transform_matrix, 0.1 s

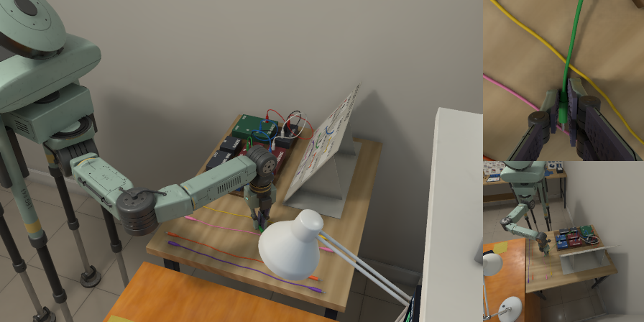R 734 224 18, 0 0 -100, 56 83 0, 9. Base. Camera 1243 -664 1059, -43 66 -61, 84 54 0
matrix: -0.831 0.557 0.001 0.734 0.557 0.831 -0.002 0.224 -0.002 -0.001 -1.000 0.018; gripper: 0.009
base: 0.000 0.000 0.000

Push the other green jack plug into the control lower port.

matrix: -0.816 0.578 0.008 0.728 0.578 0.816 0.002 0.233 -0.006 0.006 -1.000 0.048; gripper: 0.000
